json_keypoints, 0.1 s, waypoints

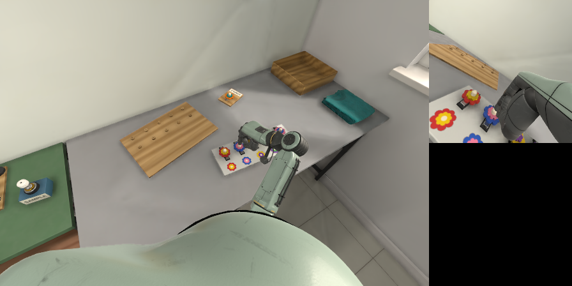R 601 125 55, 9 34 -94, 48 81 34, 0, tips 27 53 97, 23 58 149, 8 53 90, -13 49 80. Base. Head 24 54. Camera 94 29 741, 54 24 -81, 41 -91 0
{"arm": {"points": [590.6, 83.5, 167.3, 596.1, 116.7, 51.6, 605.6, 132.9, 58.5], "thumb": [27.3, 52.8, 96.6], "index": [23.4, 57.8, 149.1], "middle": [7.7, 52.6, 89.5], "ring": [-13.3, 48.7, 80.0]}, "base": [0.0, 0.0, 0.000], "head": [0.420, 0.944]}

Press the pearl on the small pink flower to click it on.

{"arm": {"points": [590.7, 84.9, 147.3, 595.4, 117.1, 31.4, 605.0, 133.4, 38.0], "thumb": [28.1, 53.4, 96.9], "index": [23.3, 57.3, 148.5], "middle": [7.6, 52.2, 89.7], "ring": [-13.5, 48.7, 79.7]}, "base": [0.3, 0.0, 0.000], "head": [0.410, 0.942]}
